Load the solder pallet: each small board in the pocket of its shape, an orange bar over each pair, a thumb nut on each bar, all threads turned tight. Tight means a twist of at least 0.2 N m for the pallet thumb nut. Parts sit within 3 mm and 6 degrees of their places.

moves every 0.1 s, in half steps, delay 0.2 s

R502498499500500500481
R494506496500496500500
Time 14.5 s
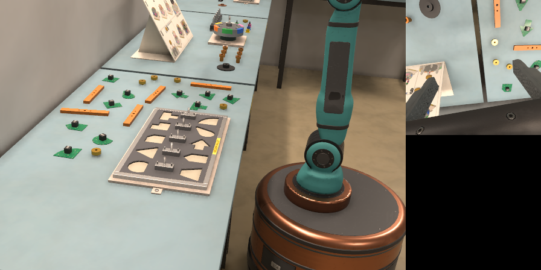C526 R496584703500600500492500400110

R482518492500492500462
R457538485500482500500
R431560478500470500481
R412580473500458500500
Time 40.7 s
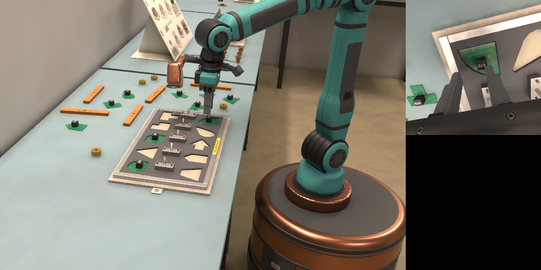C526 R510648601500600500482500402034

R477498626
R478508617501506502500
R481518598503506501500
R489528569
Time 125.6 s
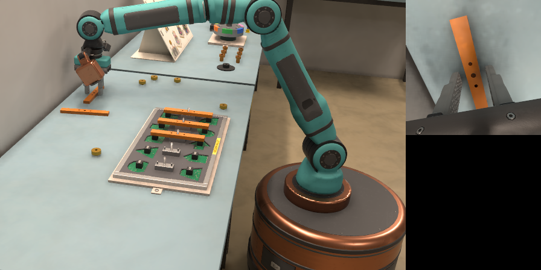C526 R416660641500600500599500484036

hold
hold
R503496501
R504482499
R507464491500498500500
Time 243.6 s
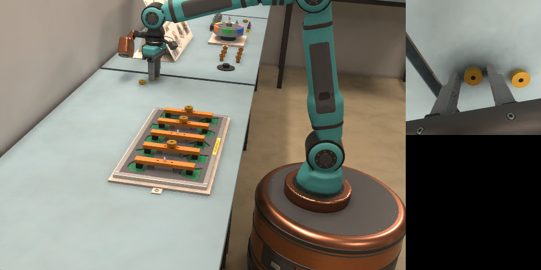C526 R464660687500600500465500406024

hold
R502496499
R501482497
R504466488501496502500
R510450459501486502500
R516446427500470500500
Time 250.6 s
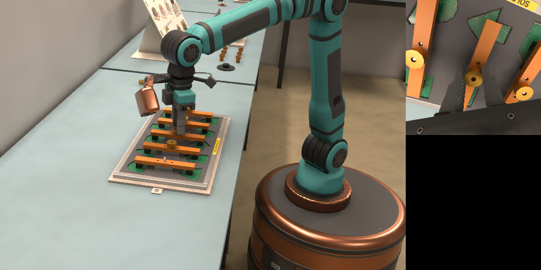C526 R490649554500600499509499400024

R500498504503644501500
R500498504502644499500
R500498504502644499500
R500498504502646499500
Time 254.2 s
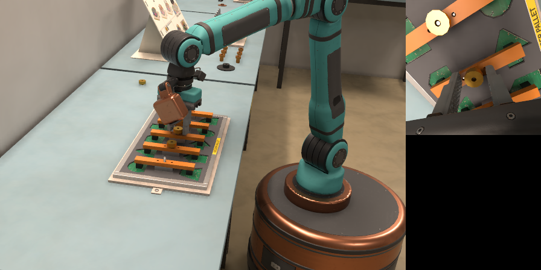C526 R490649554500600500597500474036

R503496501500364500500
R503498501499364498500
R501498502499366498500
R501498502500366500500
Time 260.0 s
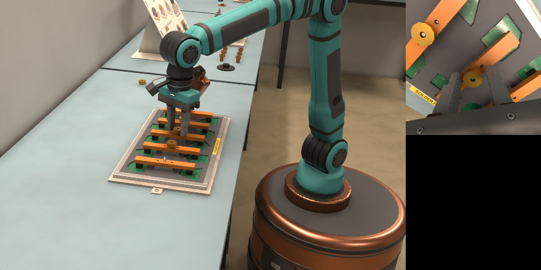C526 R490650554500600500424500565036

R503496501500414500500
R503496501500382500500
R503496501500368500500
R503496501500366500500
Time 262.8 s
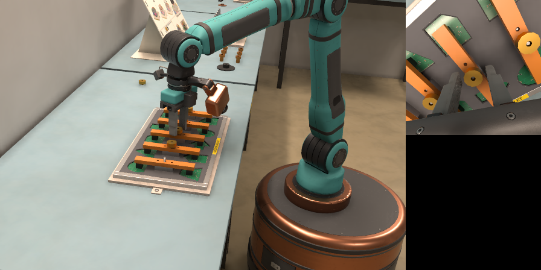C526 R490649554500600500536500593036

R503498501500372500500
R503498501500408500500
hold
hold
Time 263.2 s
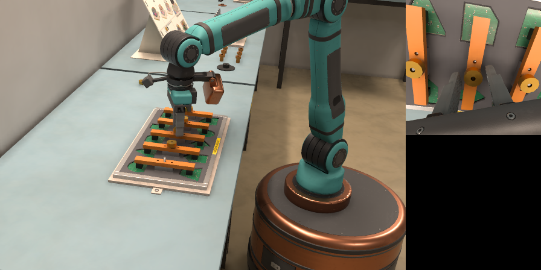C526 R490650554500600500465500594036

hold
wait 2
R501496502500500500464
hold
hold
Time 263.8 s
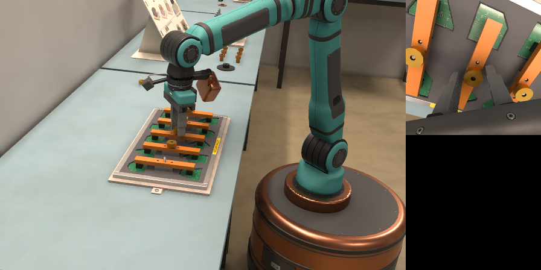C526 R490649554500600500459500591035

hold
R503498503500524500500
R503498503501568502500
R503498503501610502500
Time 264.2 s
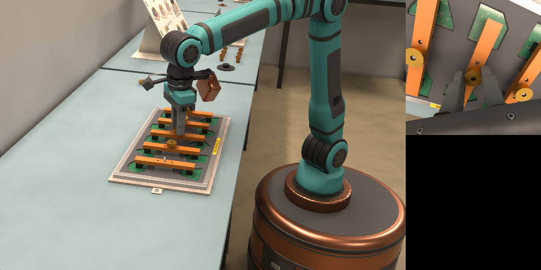C526 R490649554500600500461500592024

R503498503501634502500
R503498503500642500500
R503498503500644500500
R503498503500644500500
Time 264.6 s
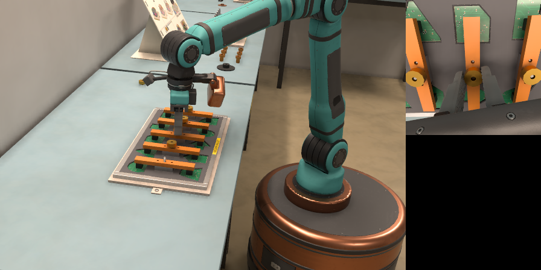C526 R490649554500600500517500599024

R503498503500644500500
R503498501500644500500
R503498501500646500500
R503498501500646500500
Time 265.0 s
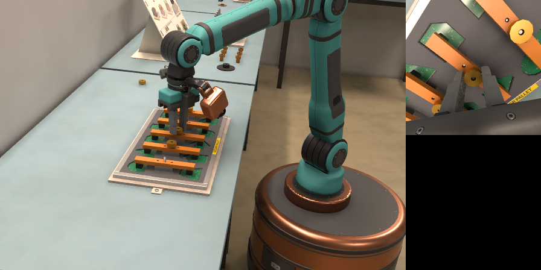C526 R490650554500600500583500555024

R503498501500644500500
R503498501500644500500
R503498501500644500500
R503498501500644500500
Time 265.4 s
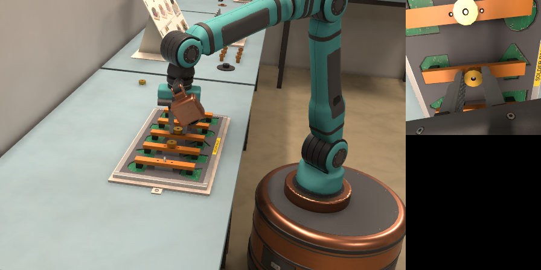C526 R490650554500600500594500465024

R503498501500644500500
R503498501500644500500
R503498501500644500500
R503498501501642502500
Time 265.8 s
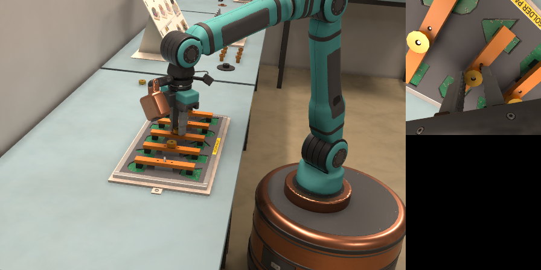C526 R490650554500600500538500407024

R501498502501642502500
R501498502500644500500
R501498502500644500500
R501498502500644500500
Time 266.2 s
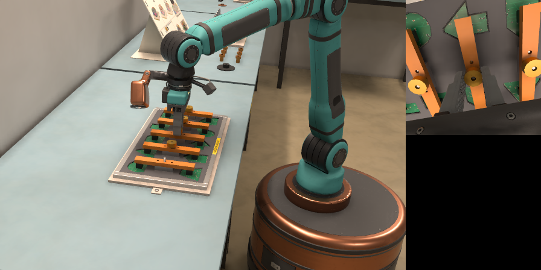C526 R490650554500600500458500409024

R501498502500644500500
R501498502500644500500
R501498502500644500500
R501498502502644499500
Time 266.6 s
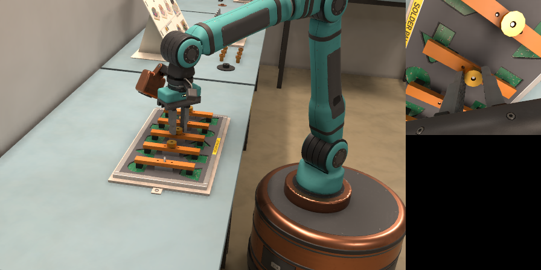C526 R490650554500600500408500460024

R501498502502644499500
R501498502502622499500
R501498502500586500500
R501498502500548500512
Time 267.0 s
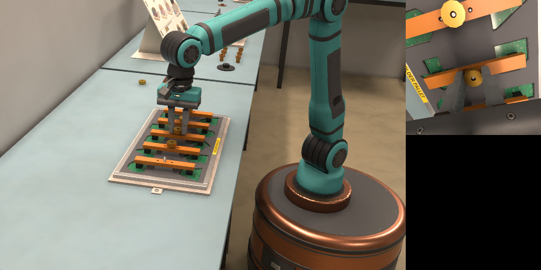C526 R490650554500600500408500540024

hold
hold
R503496503
R503494503500476500500
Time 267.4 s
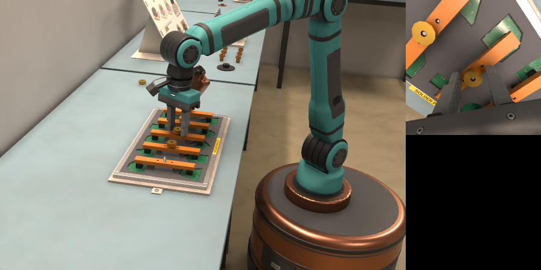C526 R490650554500600500424500565036

R503496503500432500500
R503496501500392500500
R503498501500368500500
R503496501500360500500
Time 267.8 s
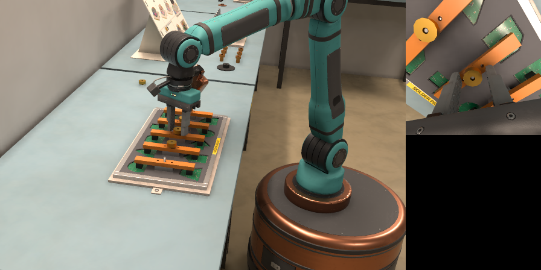C526 R490650554500600500408500540036

R503496501500358500500
R503496501498356501500
R503496501498356501500
R503496501498358501500
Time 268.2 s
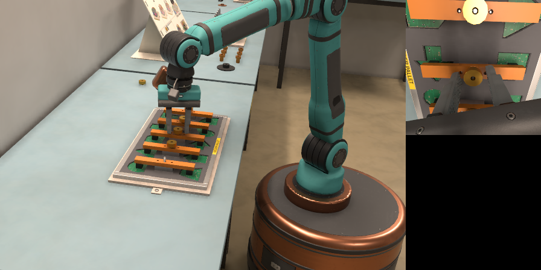C526 R490650554500600501408501461036

R503496501500358500500
R503498501500358500500
R501498504500358500500
R501498504498358501500
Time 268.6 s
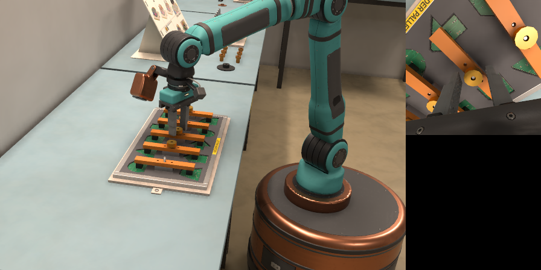C526 R490650554500600500456501410036

R501496504498358501500
R503496501498356501500
R503496501500356500500
R503498501500358500500
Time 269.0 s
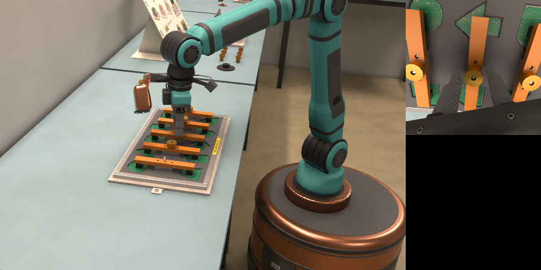C526 R490650554500600500545500411036

R501498502499358498500
R501498502499358498500
R501496502499358498500
R503496501500358500500
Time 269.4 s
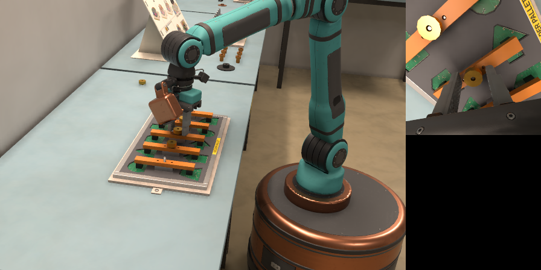C526 R490650554500600500593500462036

R503496501500358500500
R503496501500356500500
R501498502500356500500
R501498502500358500500
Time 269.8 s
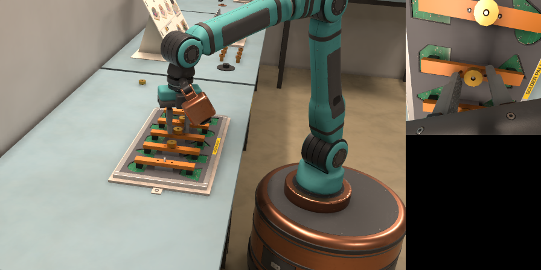C526 R490650554500600500586500551036

R501498502500358500500
R503496501502382499500
R503496501502426499500
hold
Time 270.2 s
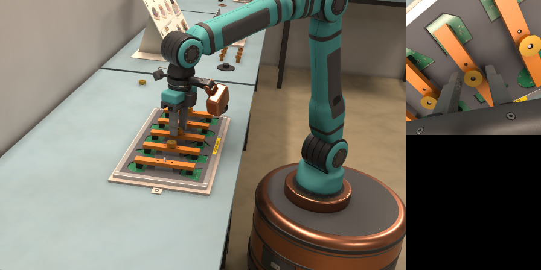C526 R490650554500600500523500597036

R503498501500490500500
hold
hold
R501496502
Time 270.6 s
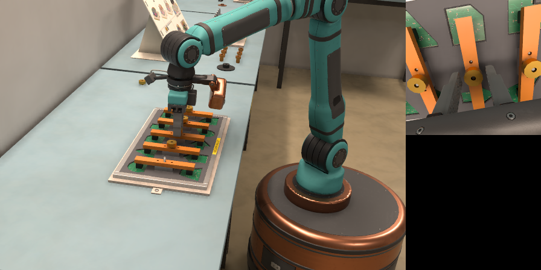C526 R490650554500600500509500600036

R501496502500502500500
R501496502500510500500
R501496502500518500500
R501496502500516500500
hold
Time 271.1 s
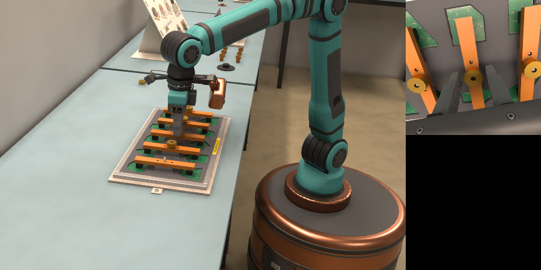C526 R490650554500600500513500599036

hold
R503498503
R503498503500500500464
hold
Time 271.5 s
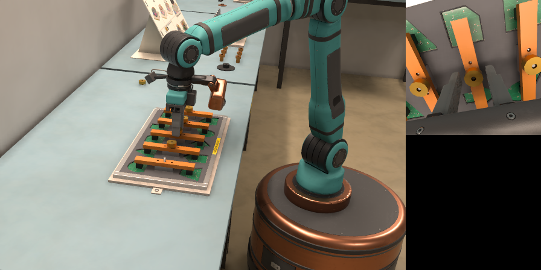C526 R490650554500600500517499599036

hold
hold
R503496501500508500500
R503496501500546500500
R503496501500590500500
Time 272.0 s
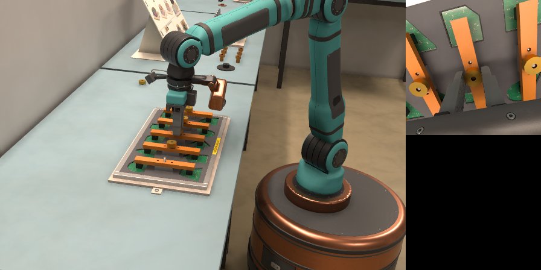C526 R490650554500600500518500598024

R503496501500622500500
R501496502500636500500
R501496502501640502500
R501496502501642502500
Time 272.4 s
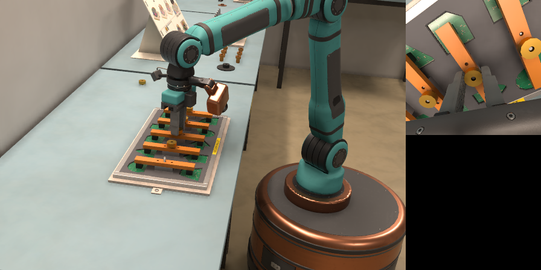C526 R490650554500600500569499572024

R501496502501642502500
R501496502499642503500
R501496502499642503500
R501496502501642502500
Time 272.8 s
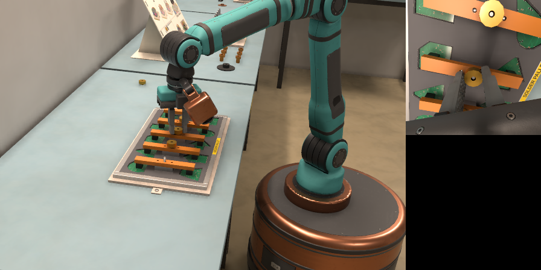C526 R490650554501600501600499509024

R501496502501642502500
R501496502501642502500
R501496502501642502500
R501496502501642502500
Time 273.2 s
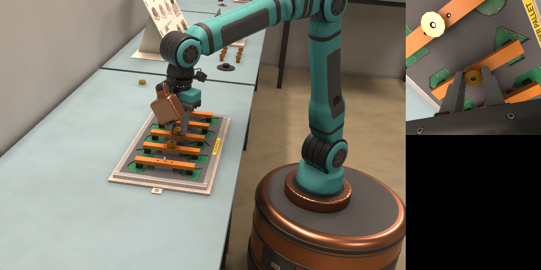C526 R490650554501600500575499434024

R501496502501642502500
R501496502503642501500
R501496502503642501500
R501496502503642501500
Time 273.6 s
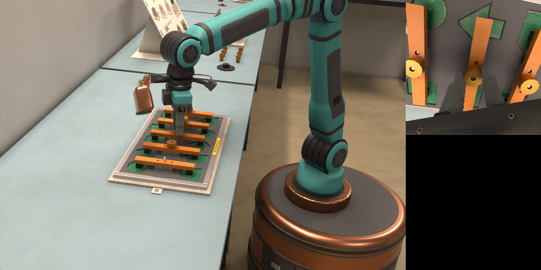C526 R490650554501600499503499400024

R501496502503642501500
R501496502503642501500
R501496502503642501500
R501496502502642499500
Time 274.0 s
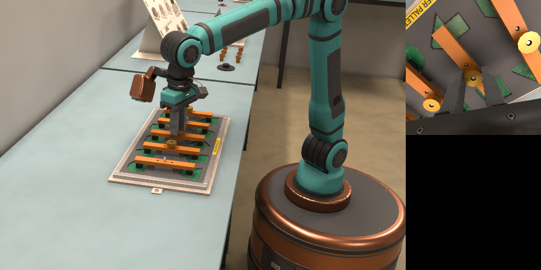C526 R490650554500600499422500437024

R501496504502642499500
R501496504500634500500
R501496504500596500500
R501496504502552499500
